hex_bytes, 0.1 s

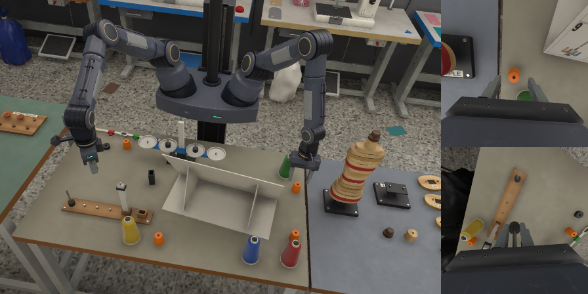R -382 897 788, 0 100 0, -38 0 92, 23. L 383 1027 884, -3 99 -13, -99 0 16, 60. Base. Camera 1099, 4 70 71, 100 -6 0

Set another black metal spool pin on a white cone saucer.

7247F880B7FE81270EFF1800800800800800800754800800800
